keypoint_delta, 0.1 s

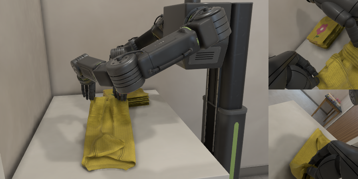R -53 342 1047, 0 100 3, 8 3 -100, 0, tips 13 37 102, 16 50 106, 3 49 105, -11 42 103, -23 43 92. L -193 338 1041, -1 100 6, 3 6 -100, 0, tips 14 -39 102, 17 -50 106, 3 -46 104, -10 -43 103, -23 -44 92. Base. Camera 464, -1 28 96, 100 2 0

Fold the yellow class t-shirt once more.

R503477470499500504499501504t504530481i500477489m501488495r500500500l500500500 L501475468502501505502500505t502485493i500515494m501503499r500500500l500500500 B500500500
